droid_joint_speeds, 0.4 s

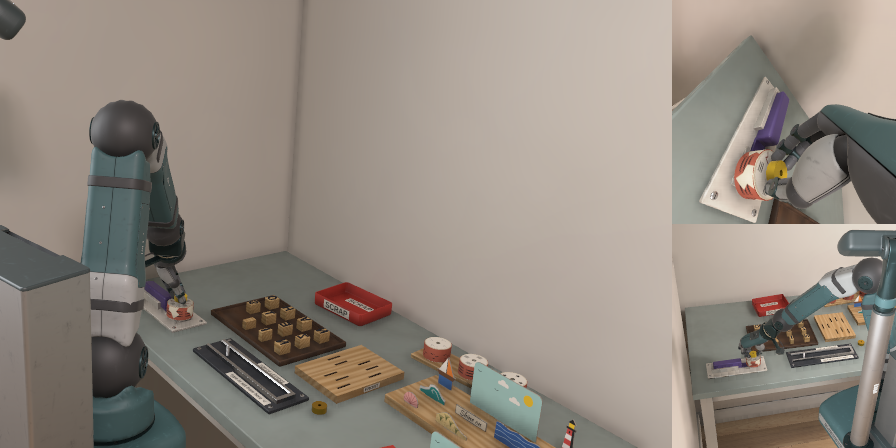R joints -37 11 127 0 -32, 455 296 860, 31 -17 -94, 46 89 0, 19, tips 12 29 124, 22 61 124, 4 64 126. Torso joints 492. Camera -602 -905 1589, 76 57 -33, 62 -78 8

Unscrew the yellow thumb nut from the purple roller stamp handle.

[0.00, 0.00, 0.00, 0.00, 0.00, 0.52, 0.003, -0.061, 0.004, 0.002, 0.058, 0.004, -0.001, 0.050, 0.001, 0.000]
